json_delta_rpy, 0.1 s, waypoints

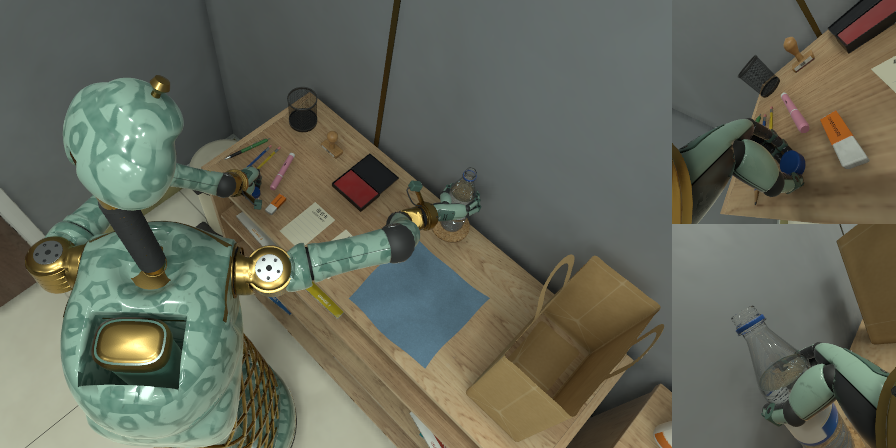R 389 -605 149, 87 -41 -26, -42 -91 0, 41, tips 11 13 104, 18 66 105, 3 67 105. L 454 -91 13, 3 -2 -100, -97 26 -3, 23, tips 12 -20 104, 18 -57 106, 3 -55 105. Camera -321 -291 1242, 49 -1 -87, 2 -100 3

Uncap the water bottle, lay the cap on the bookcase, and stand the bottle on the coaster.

{"right": {"position": {"x": 0.4, "y": -0.5, "z": 0.8}, "rotation": {"roll": 0.0, "pitch": 0.1, "yaw": 0.0}, "grip": 0.33, "thumb": {"thumb_x": 4.0, "thumb_y": 30.9, "thumb_z": -7.9}, "index": {"index_x": -0.3, "index_y": -18.0, "index_z": -2.6}, "middle": {"middle_x": 0.0, "middle_y": -12.2, "middle_z": -3.7}}, "left": {"position": {"x": 0.3, "y": 0.4, "z": -1.2}, "rotation": {"roll": 0.0, "pitch": -0.2, "yaw": 0.0}, "grip": 0.11, "thumb": {"thumb_x": 2.6, "thumb_y": -18.0, "thumb_z": -4.9}, "index": {"index_x": -0.8, "index_y": 14.2, "index_z": -4.1}, "middle": {"middle_x": 0.8, "middle_y": 3.6, "middle_z": -1.3}}}
